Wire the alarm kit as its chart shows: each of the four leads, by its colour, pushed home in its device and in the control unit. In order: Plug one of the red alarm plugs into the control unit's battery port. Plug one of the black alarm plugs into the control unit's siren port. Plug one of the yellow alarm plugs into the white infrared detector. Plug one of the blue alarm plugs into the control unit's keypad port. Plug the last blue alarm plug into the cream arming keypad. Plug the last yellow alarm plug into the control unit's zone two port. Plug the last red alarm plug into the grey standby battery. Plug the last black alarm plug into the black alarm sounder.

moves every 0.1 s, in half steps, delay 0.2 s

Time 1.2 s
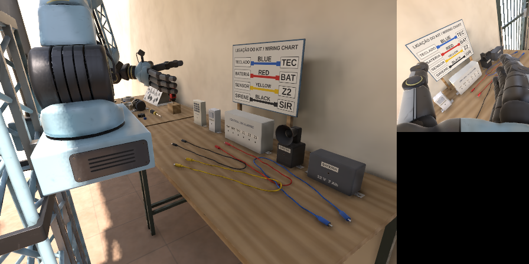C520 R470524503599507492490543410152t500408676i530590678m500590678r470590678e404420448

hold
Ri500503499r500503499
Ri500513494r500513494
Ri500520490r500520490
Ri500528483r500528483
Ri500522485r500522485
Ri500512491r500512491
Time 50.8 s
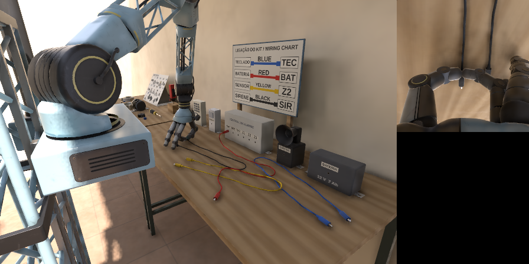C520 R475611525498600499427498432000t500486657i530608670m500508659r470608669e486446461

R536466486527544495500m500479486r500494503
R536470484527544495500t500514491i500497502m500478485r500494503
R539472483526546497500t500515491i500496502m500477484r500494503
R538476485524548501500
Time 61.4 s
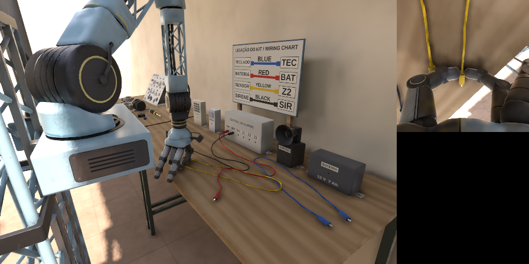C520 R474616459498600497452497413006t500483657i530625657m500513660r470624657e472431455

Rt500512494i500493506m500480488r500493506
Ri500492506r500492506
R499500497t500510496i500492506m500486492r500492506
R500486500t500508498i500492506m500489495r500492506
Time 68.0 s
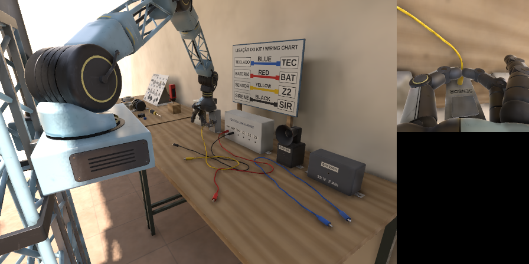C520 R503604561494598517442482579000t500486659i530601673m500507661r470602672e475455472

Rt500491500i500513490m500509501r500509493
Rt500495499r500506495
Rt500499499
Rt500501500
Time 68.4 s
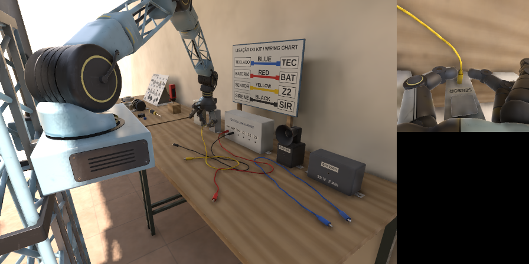C520 R503604561494598518442482579020t500477658i530623658m500520660r470622659e475455472

R497498496t500502500r500501499
R489490490
R482480482
R481476471500504500500
R487478458501508498500
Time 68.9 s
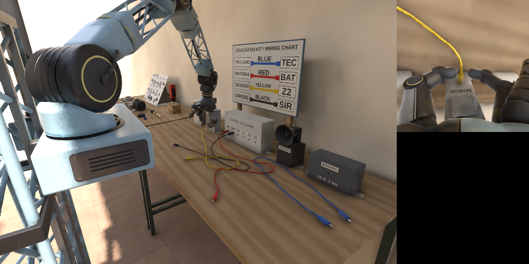C520 R502603561494598518442482579020t500477658i530625656m500521660r470624657e474454472

R494484448501512498500
R502488441501516498500
R511492427502520496500e484456474
R517494410502526496500
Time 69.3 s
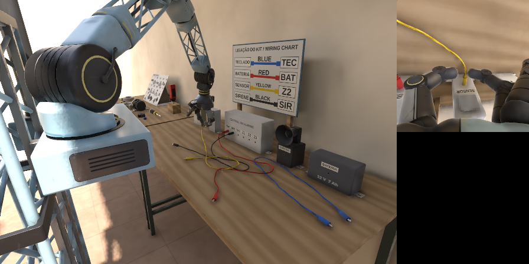C520 R499599553496598519445482582019t500478658i530625656m500521660r470624657e472446467

R518492398503530495500
R525494388503532495500
R526496386504532495500
R528496387504534495500
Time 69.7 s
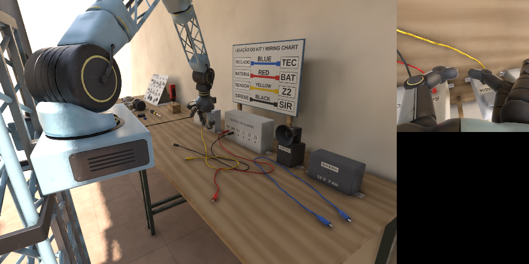C520 R502598536502598521460481590019t500478658i530625656m500521660r470624657e470436461

R530496386504534495500
R531498389506534496500
R534498388505534498500
R535498386503534499500
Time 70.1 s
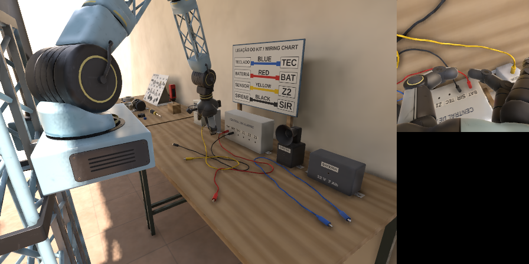C520 R508597513511597524482479596019t500478658i530625656m500521660r470624657e473427451

R535498390503532499500
R535500390504532500500
R539500390504534502500
R540500388504534502500
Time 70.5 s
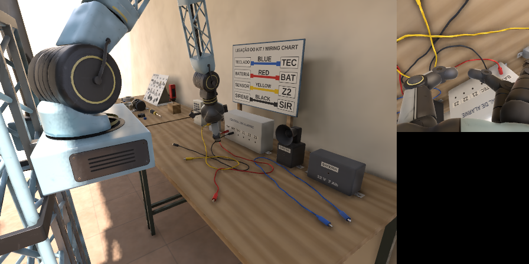C520 R515596490517596524505475597019t500478658i530625656m500521660r470624657e481421439

R541500391501534503500e553490428
R543498392501534503500e550492424
R545498393503534504500e544492426
R545500393502534505500e541494429
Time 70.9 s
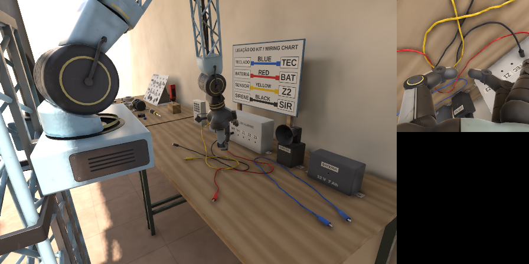C520 R524596467522595522528472592019t500478658i530625656m500521660r470624657e493419424

R545502393501534507500
R548504395501534507500
R548504395501534507500
R550504395501534507500
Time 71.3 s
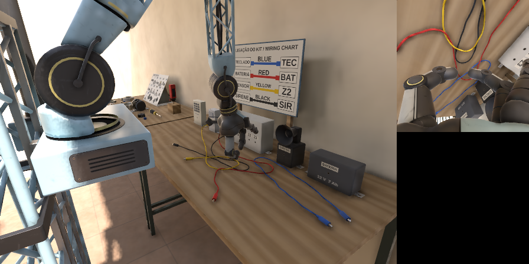C520 R533596445524596518551472581019t500478658i530625656m500521660r470624657e502417408

R555504395500534509500
R555506395499534511500
R556508398498534513500
R557508399498534513500
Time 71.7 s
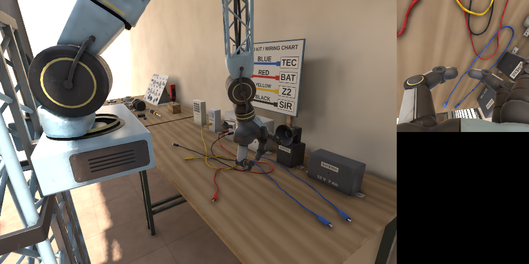C520 R543597423522597513570475566019t500478658i530625656m500521660r470624657e509418393

R559508400498534514500
R559510400498534514500
R564512404498534514500
R565512407495534515500e531530519
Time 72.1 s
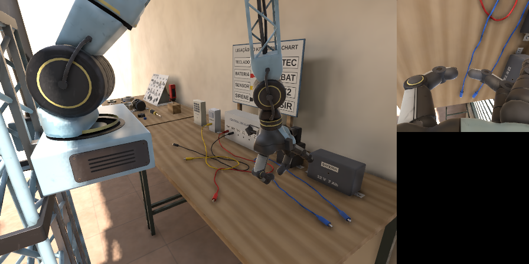C520 R555599402515598508586483547019t500478658i530625656m500521660r470624657e513419385

R565514416496532513500e532536531
R562514432495528511500e534538532
R557514445494522508500
R552514461495518506500
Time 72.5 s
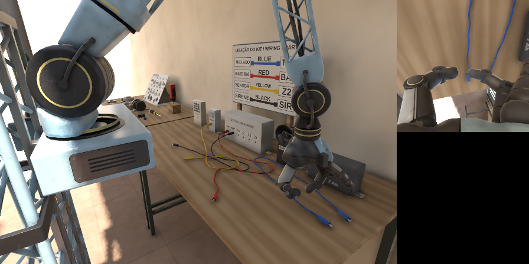C520 R568601383506600504596493526019t500478658i530625656m500521660r470624657e519425386

R552516480496514505500
R555518497496510503500
R556520513
R551520522
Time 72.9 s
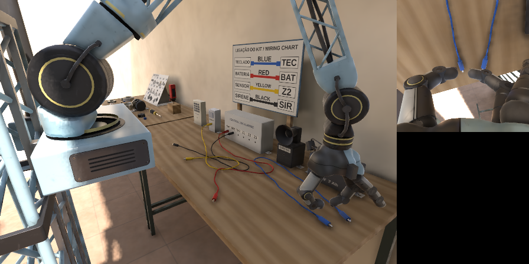C520 R579604374501600501599499512019t500478658i530625656m500521660r470624657e526433390

R543518525
R532514522
R519508511
hold
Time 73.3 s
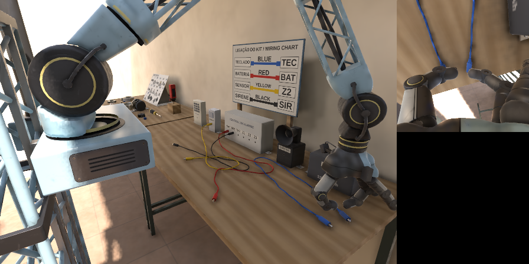C520 R590608378500600500600500510019t500478658i530625656m500521660r470624657e531441396

hold
hold
R500506504501500498500
R501514507502498496500
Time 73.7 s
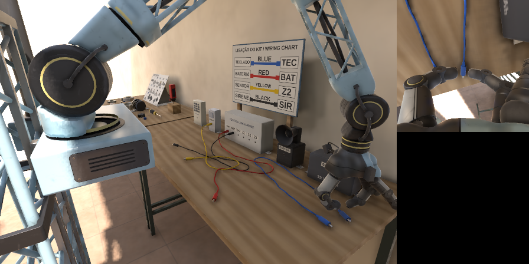C520 R592609379500600500600500510019t500478658i530625656m500521660r470624657e532442397

R501522507503498495500
R502524505
R503524504
R501520503t500501500m500499500
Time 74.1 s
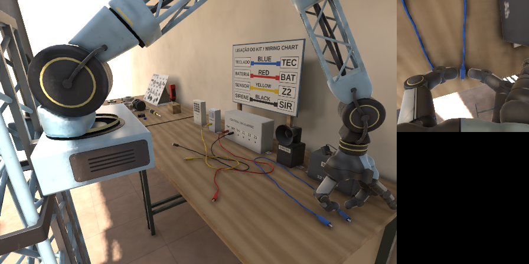C520 R592612380502600500599498511019t500478658i530625656m500521660r470624657e533443395

R500514500t500504500m500496500
hold
R501506498t500504501m500496501
Rt500503501m500496501
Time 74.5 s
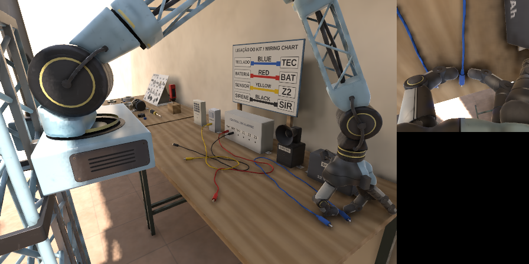C520 R592616381503600501599497511017t500479657i530625656m500520660r470624657e535446395

R500506500m500495500
R500508500t500503501m500495500
Rm500495500
Rt500501499i500499501m500496498r500499501
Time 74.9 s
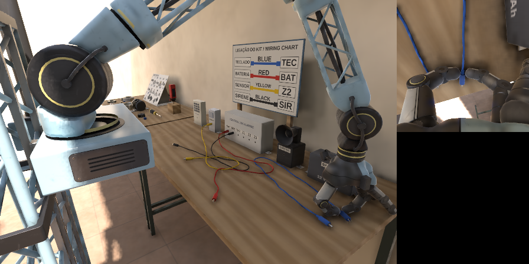C520 R593616381503600501599497511009t500483657i530625656m500515660r470624657e535446394

Rt500506496i500494505m500487492r500495504
Rt500511493i500493506m500480486r500493506
Rt500512493i500493506m500480487r500492506
R498502499t500511495i500492506m500483490r500492506
